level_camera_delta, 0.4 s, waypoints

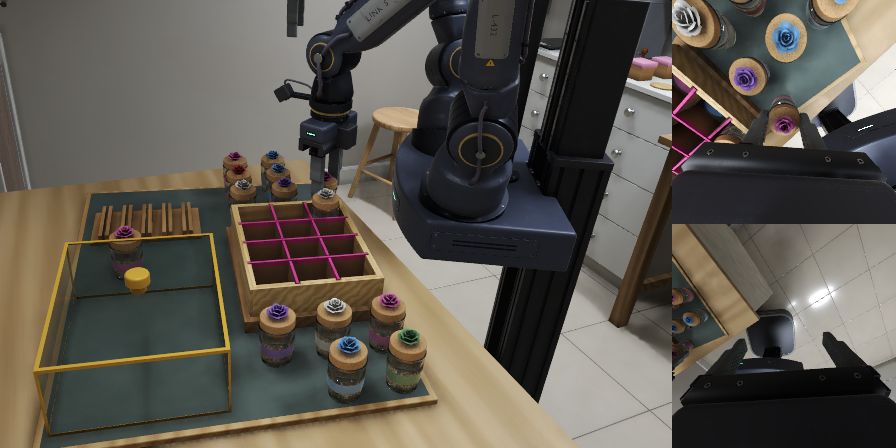R -68 261 1329, 0 100 0, 6 0 100, 110. L 13 446 949, 0 100 0, 51 0 86, 44. Base. Camera 1384, 3 48 87, 100 -7 0

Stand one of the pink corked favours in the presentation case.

R500500499500500500500 L494418477500501500491 B500500500
